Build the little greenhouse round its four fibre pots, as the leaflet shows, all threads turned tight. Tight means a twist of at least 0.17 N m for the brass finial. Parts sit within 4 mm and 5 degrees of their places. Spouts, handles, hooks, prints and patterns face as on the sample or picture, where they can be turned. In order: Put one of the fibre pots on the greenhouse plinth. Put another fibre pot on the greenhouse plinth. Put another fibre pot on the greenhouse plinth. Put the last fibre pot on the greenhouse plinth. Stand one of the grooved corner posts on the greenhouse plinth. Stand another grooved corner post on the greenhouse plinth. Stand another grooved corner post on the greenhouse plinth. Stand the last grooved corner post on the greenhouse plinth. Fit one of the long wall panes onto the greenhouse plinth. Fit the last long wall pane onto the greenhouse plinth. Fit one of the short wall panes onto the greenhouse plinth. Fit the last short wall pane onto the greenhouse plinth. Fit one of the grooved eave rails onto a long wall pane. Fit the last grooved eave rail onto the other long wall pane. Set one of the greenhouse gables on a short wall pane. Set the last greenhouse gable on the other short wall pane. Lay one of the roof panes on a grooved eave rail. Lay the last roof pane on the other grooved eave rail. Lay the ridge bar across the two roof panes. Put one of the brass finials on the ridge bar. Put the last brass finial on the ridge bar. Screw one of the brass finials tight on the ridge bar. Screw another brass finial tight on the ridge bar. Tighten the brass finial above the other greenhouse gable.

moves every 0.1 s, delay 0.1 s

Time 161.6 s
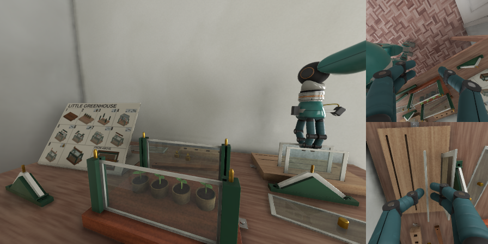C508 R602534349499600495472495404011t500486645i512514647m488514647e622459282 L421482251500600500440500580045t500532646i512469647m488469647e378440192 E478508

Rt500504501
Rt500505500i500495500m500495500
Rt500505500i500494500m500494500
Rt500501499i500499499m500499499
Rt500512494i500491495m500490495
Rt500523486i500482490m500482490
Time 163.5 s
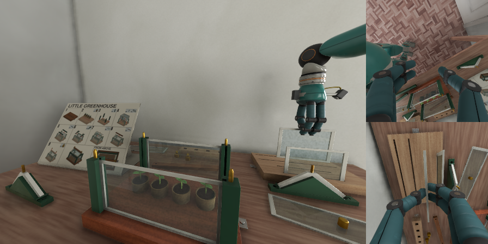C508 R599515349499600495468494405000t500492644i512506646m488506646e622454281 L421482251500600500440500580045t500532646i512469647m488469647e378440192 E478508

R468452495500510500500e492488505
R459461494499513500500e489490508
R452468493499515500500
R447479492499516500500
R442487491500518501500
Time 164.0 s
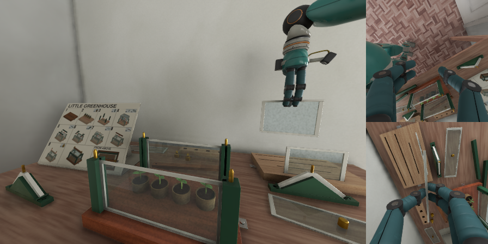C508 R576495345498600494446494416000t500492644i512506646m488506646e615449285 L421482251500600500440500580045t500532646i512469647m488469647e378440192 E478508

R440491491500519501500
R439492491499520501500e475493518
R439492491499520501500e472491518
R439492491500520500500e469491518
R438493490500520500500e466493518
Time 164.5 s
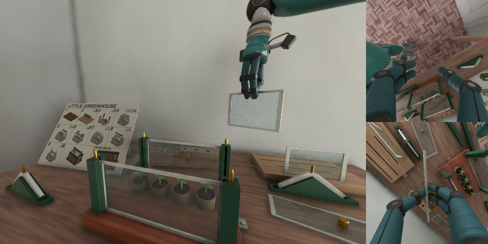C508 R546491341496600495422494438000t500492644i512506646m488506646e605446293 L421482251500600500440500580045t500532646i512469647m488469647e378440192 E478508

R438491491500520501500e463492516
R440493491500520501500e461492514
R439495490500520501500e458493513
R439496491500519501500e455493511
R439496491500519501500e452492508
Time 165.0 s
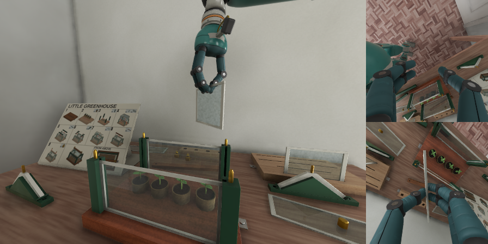C508 R509488335494600497404494474000t500492644i512506646m488506646e578441303 L421482251500600500440500580045t500532646i512469647m488469647e378440192 E478508

R439495491500520501500e450493505
R439494490500520501500e447493501
R439496490500519501500e445495497
R440496490501519501500e444496493
R446501492501518501500e448499491
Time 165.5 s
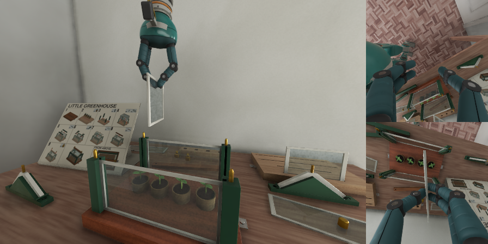C508 R478485330493600499400493507000t500492644i512506646m488506646e554438303 L421482251500600500440500580045t500532646i512469647m488469647e378440192 E478508

R454506493500515501500e456503490
R469512495500510501500
R482517497501506501500
R492517500
R498512500500500500500
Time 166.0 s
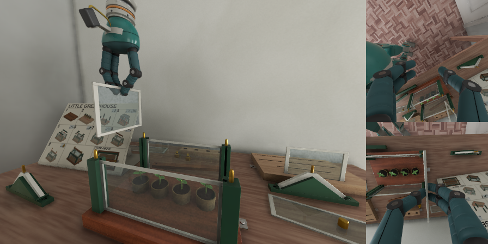C508 R459492327493600502404493528000t500492644i512506646m488506646e534441300 L421482251500600500440500580045t500532646i512469647m488469647e378440192 E478508

R500507500
hold
hold
hold
R501501498502500499500
R501504497504500498500
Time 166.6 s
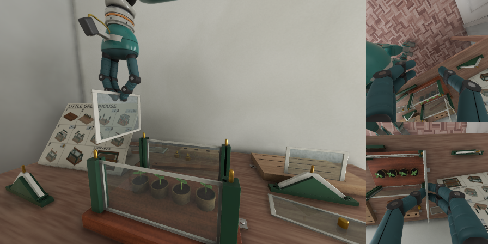C508 R459494327493600501404493528000t500492644i512506646m488506646e534442300 L421482251500600500440500580045t500532646i512469647m488469647e378440192 E478508

R501507496504499497500
R501510496504499497500
R500511497
R500510499
R500507499
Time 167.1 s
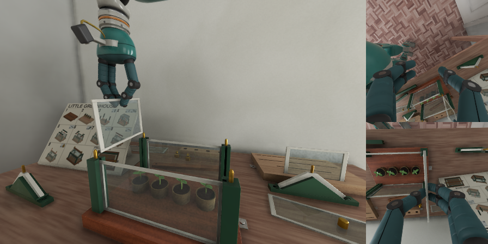C508 R460499325497600508404495527000t500492644i512506646m488506646e534443301 L421482251500600500440500580045t500532646i512469647m488469647e378440192 E478508

R500505499
R500505498
R500506499
R500505502498500501500
R501504505496500501500
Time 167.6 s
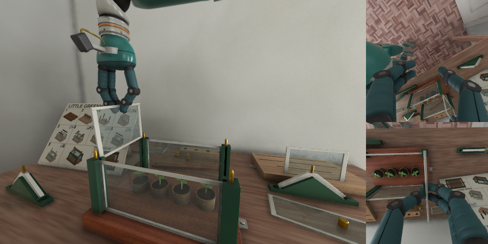C508 R460502324497600508404495527000t500492644i512506646m488506646e535444301 L421482251500600500440500580045t500532646i512469647m488469647e378440192 E478508

R502502506495500501500
R501501504496500501500
R501501502
hold
hold
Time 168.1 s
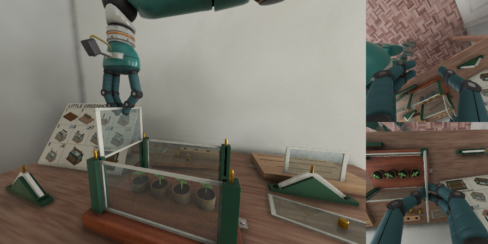C508 R461503326495600501404495527000t500492644i512506646m488506646e535446302 L421482251500600500440500580045t500532646i512469647m488469647e378440192 E478508

hold
R500505500
R500511500t500527483i500477487m500477486
R500520501e500506502
R500526501e500508503
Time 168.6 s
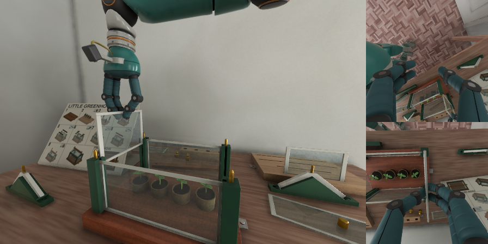C508 R460506326495600501404495527000t500492644i512506646m488506646e535448303 L421482251500600500440500580045t500532646i512469647m488469647e378440192 E478508

R500529500
R500531500
R500529500
R500528500
R500522501
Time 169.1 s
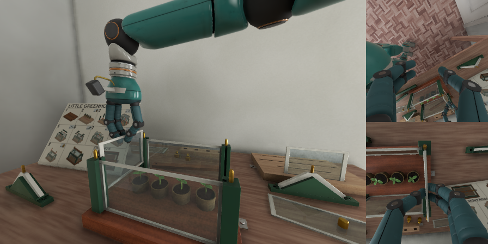C508 R461524326495600501404495527000t500492644i512506646m488506646e535456305 L421482251500600500440500580045t500532646i512469647m488469647e378440192 E478508

R500515501
R500509500
R500505500
hold
R500501500
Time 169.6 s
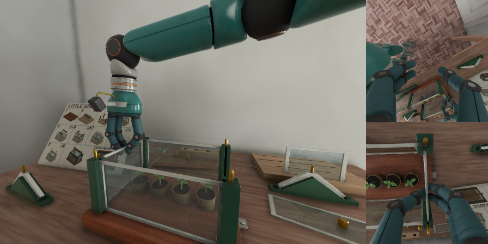C508 R460529326495600501404495527000t500492644i512506646m488506646e535459306 L421482251500600500440500580045t500532646i512469647m488469647e378440192 E478508

hold
R500501501
Rt500521488i500482491m500482491
R500501501499501500500t500507497i500494498m500494498
Rt500499500i500501500m500501500
R500501501500500500500t500498500i500502500m500502500
Rt500497500i500503500m500503500
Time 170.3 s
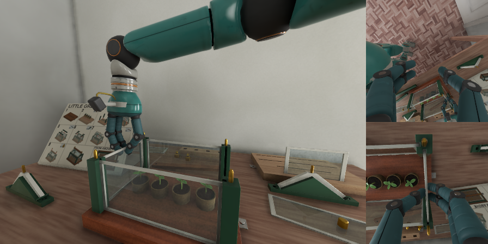C508 R460529326495600500404495528001t500490645i512508646m488508646e535459306 L421482251500600500440500580045t500532646i512469647m488469647e378440192 E478508

hold
hold
Ri500502500m500503500
Rt500499500i500503500
Rm500503500
Rt500498500
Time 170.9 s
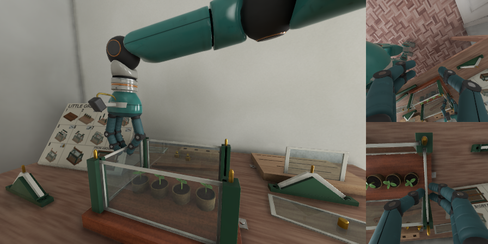C508 R460529326495600500404495528008t500487645i512512646m488512646e535459306 L421482251500600500440500580045t500532646i512469647m488469647e378440192 E478508

hold
hold
R500495500
R501488499e500490498
R502476500e502484497
R504467500500501500500t500498500i500503500m500503500e505481497
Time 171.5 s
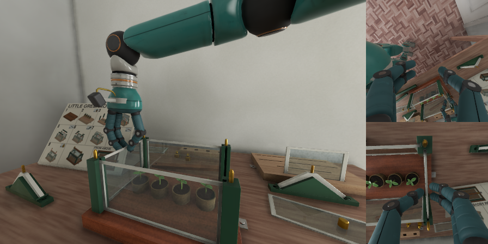C508 R461525326495600500404495528010t500486645i512513646m488513646e535457305 L421482251500600500440500580045t500532646i512469647m488469647e378440191 E478508

R514467500500505500500
R526470501500509500500
R541480503500513500500
R552492504499517500500
R558500504499519499500e553490501
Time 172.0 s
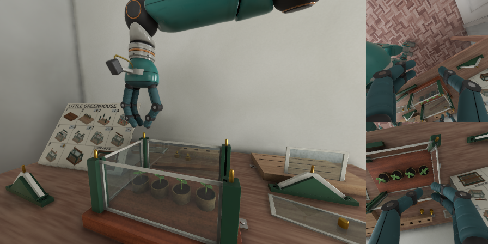C508 R475510327495600502410494543015t500484645i512516646m488516646e547447306 L421482251500600500440500580045t500532646i512469647m488469647e378440192 E478508

R559502504500519499500e554491497
R559502504500519500500e554494494
R560504504499520500500e553497491
R561503504499520499500e551498488
R560503504499520499500e549501485
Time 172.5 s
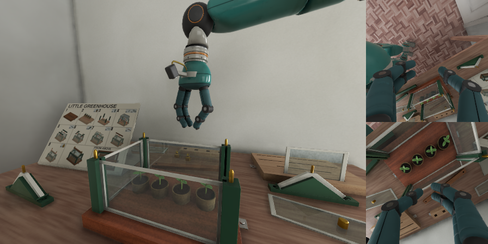C508 R507511330496600503432495573015t500484645i512516646m488516646e577443304 L421482251500600500440500580045t500532646i512469647m488469647e378440192 E478508

R560504504499520499500e547502482
R560504505500519500500e545502478
R560508504500519499500e542504477
R559509504500519499500
R559510504499519499500
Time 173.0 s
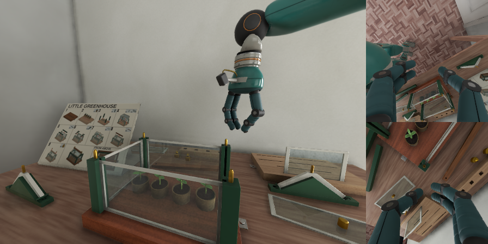C508 R541514332498600504463496593015t500484645i512516646m488516646e603444293 L421482251500600500440500580045t500532646i512469647m488469647e378440192 E478508

R559509504500520500500
R560509504500520500500
R559509504500519499500
R560509504500519499500
R559509504500519500500
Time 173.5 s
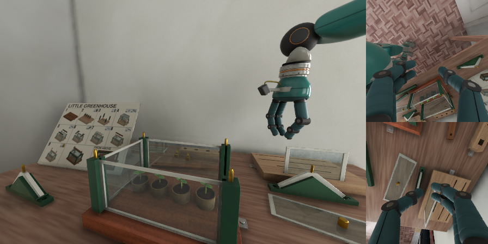C508 R573519335500600504500496600015t500484645i512516646m488516646e621449278 L421482251500600500440500580045t500532646i512469647m488469647e378440192 E478508

R554509503500518500500
R547508503500515499500
R533506502500511499500
R520504501500507500500
R509502501500503500500
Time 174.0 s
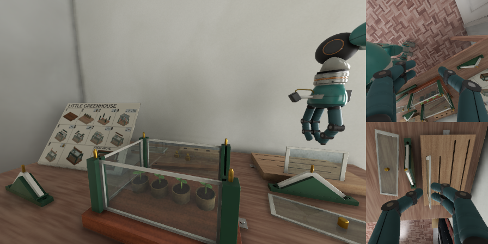C508 R598523336501600504527496596015t500484645i512516646m488516646e629451268 L421482251500600500440500580045t500532646i512469647m488469647e378440192 E478508

hold
hold
hold
R499503502
R498508504
R498516504
